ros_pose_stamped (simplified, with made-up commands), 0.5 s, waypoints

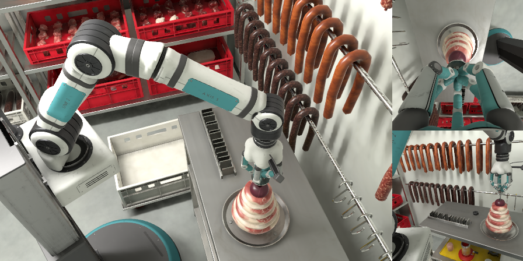R 454 -420 270, 0 0 -100, -22 98 0, 4, tips 0 -12 140, 15 -5 143, 4 4 137, -7 10 141, -14 -5 142. Base. Camera -6 -801 1163, 36 53 -77, 79 -61 -6
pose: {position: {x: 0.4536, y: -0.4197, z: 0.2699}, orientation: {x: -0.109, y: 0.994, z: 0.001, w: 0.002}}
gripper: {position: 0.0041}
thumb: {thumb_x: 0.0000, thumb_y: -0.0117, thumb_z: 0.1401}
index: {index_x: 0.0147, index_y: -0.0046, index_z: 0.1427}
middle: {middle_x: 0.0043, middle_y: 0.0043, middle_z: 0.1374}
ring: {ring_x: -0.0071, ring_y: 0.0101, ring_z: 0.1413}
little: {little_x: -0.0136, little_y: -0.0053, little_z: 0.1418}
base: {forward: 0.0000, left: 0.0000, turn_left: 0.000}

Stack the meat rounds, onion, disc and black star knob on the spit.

pose: {position: {x: 0.4536, y: -0.4199, z: 0.2608}, orientation: {x: -0.109, y: 0.994, z: 0.001, w: 0.002}}
gripper: {position: 0.0000}
thumb: {thumb_x: 0.0000, thumb_y: -0.0113, thumb_z: 0.1397}
index: {index_x: 0.0038, index_y: -0.0015, index_z: 0.1354}
middle: {middle_x: 0.0027, middle_y: 0.0040, middle_z: 0.1368}
ring: {ring_x: -0.0024, ring_y: 0.0031, ring_z: 0.1360}
little: {little_x: -0.0043, little_y: -0.0015, little_z: 0.1361}
base: {forward: -0.0001, left: 0.0000, turn_left: 0.000}
